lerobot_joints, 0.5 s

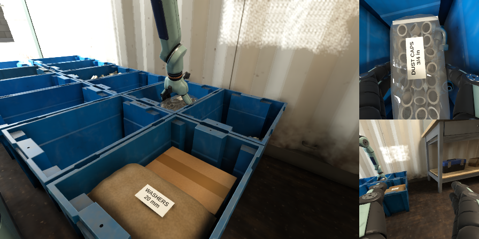R joints 27 68 11 90 43 72 -75, 635 -57 515, 17 98 -11, 96 -19 -19, 152, tips 0 -92 177, 15 90 178, -15 90 178. L joints 64 68 -29 73 28 8 82, 132 895 228, -15 36 -92, 99 0 -17, 109, tips 0 66 177, 15 -68 179, -15 -62 179. Torso joints 179. Camera 591 273 567, -52 72 -47, 80 60 4
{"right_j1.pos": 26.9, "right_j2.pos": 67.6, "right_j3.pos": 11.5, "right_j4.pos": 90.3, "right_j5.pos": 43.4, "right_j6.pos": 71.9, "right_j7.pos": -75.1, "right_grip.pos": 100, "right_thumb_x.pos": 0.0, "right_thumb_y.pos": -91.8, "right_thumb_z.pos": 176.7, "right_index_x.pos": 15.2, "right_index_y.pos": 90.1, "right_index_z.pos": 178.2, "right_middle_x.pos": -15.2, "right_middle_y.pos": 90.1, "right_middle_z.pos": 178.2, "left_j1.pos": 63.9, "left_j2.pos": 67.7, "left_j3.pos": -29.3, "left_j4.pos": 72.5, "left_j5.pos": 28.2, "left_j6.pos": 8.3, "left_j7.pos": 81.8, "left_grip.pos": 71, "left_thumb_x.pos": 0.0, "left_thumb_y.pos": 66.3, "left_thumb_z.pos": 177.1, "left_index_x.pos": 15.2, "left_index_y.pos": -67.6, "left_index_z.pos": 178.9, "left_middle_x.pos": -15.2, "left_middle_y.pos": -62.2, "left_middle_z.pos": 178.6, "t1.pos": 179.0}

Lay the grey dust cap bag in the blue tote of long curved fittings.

{"right_j1.pos": 26.9, "right_j2.pos": 67.6, "right_j3.pos": 11.5, "right_j4.pos": 90.3, "right_j5.pos": 43.3, "right_j6.pos": 72.0, "right_j7.pos": -75.1, "right_grip.pos": 100, "right_thumb_x.pos": 0.0, "right_thumb_y.pos": -91.7, "right_thumb_z.pos": 176.7, "right_index_x.pos": 15.2, "right_index_y.pos": 90.1, "right_index_z.pos": 178.2, "right_middle_x.pos": -15.2, "right_middle_y.pos": 90.1, "right_middle_z.pos": 178.2, "left_j1.pos": 65.5, "left_j2.pos": 76.1, "left_j3.pos": -30.1, "left_j4.pos": 63.7, "left_j5.pos": 29.7, "left_j6.pos": 8.8, "left_j7.pos": 83.1, "left_grip.pos": 61, "left_thumb_x.pos": 0.0, "left_thumb_y.pos": 53.2, "left_thumb_z.pos": 177.7, "left_index_x.pos": 15.2, "left_index_y.pos": -54.1, "left_index_z.pos": 179.8, "left_middle_x.pos": -15.2, "left_middle_y.pos": -52.0, "left_middle_z.pos": 179.0, "t1.pos": 179.1}
